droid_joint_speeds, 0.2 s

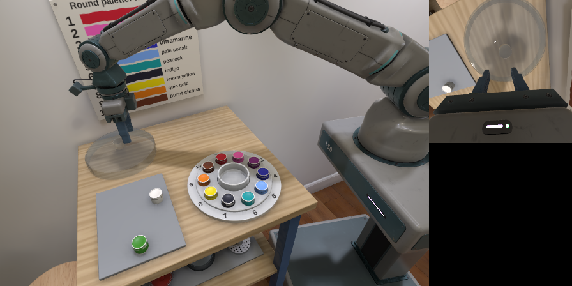R joints 12 59 -9 55 9 68 -20, 713 -191 910, 0 0 -100, 0 -100 0, 46. Torso joints 517. Base. Camera 531 412 1317, -8 -78 -63, -99 15 -6

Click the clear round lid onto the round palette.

[0.12, 0.50, 0.01, -0.98, 0.00, 0.47, 0.02, 0.58, 0.000, 0.000, 0.000, 0.00]
